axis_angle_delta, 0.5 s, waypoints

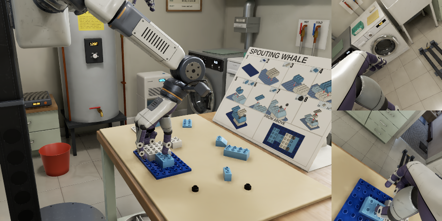R 209 -634 54, 3 0 -100, -100 2 -3, 25, tips 14 19 125, 15 75 125, 7 43 74, -10 41 66, -21 39 60. L 560 257 399, 0 0 -100, -100 0 0, 96, tips 15 12 123, 21 -106 124, 4 -106 125, -13 -107 122, -28 -104 102. Base. Camera -79 -1262 390, 43 85 -31, 89 -45 0

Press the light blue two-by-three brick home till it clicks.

right position: 0.0 0.0 0.5; rotation: 0.26 0.96 0.08 1.9; gripper: 2.4; thumb: 0.0 0.2 -0.1; middle: 0.0 0.0 0.0; ring: 0.0 0.0 0.0; little: 0.0 0.0 0.0
left position: 0.1 -0.1 0.1; rotation: 0.96 0.25 0.09 0.1
base: 0.0 0.0 0.0
